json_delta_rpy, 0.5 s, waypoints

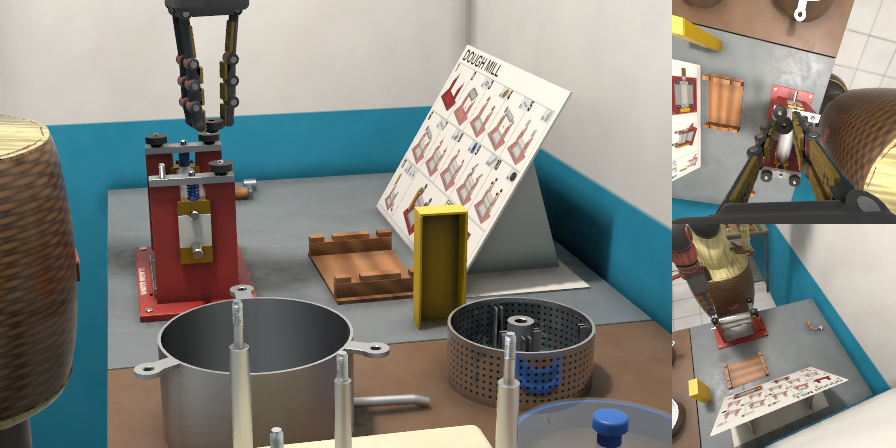R 370 -107 254, -1 1 -100, -99 -15 1, 27. Camera 126 -1412 523, 28 91 -30, 95 -30 -1

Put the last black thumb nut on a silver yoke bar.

{"arm": {"position": {"x": -50.9, "y": 4.2, "z": -2.2}, "rotation": {"roll": 0.1, "pitch": 0.1, "yaw": 43.7}, "grip": 0.14}}
